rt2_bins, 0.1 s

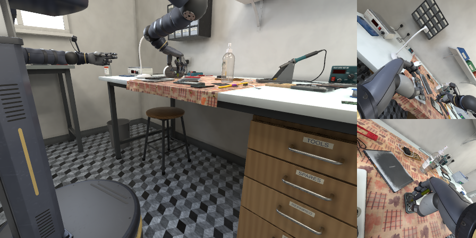R 558 -158 818, 12 -9 -99, 72 -68 15, 22, tips 15 28 124, 24 66 125, 6 66 125, -10 40 66, -21 39 59. L 471 230 905, 29 -96 0, -96 -29 0, 35, tips 15 -22 124, 24 -72 125, 6 -72 125, -10 -40 66, -22 -39 59. Base. Camera -283 -670 856, 82 49 -29, 52 -86 0

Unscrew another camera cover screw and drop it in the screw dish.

0 128 128 128 128 127 111 196 128 128 128 128 128 128 128 128 128 128 128 128 128 128 128 128 128 128 128 128 128 163 128 128 128 128 128 128 128 128 128 128 128 128 128 128 128 128 128 128
